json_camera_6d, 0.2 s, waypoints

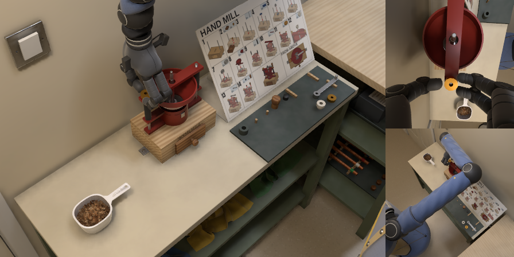R -122 -86 1202, 0 63 78, 67 58 -47, 27, tips 0 -26 158, 15 24 160, -15 24 160. Base. Camera 1095, 0 -63 -78
{"arm": {"position": [-0.122, -0.086, 1.202], "rotation": [0.747, -0.517, 0.418, 0.665, 0.581, -0.469], "gripper": 0.027, "thumb": [0.000, -0.026, 0.158], "index": [0.015, 0.024, 0.160], "middle": [-0.015, 0.024, 0.160]}, "base": [0.000, 0.000, 0.000]}

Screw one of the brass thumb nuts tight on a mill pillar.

{"arm": {"position": [-0.123, -0.085, 1.200], "rotation": [0.401, -0.711, 0.577, 0.916, 0.313, -0.251], "gripper": 0.027, "thumb": [0.000, -0.025, 0.158], "index": [0.015, 0.023, 0.160], "middle": [-0.015, 0.023, 0.160]}, "base": [0.000, 0.000, 0.000]}
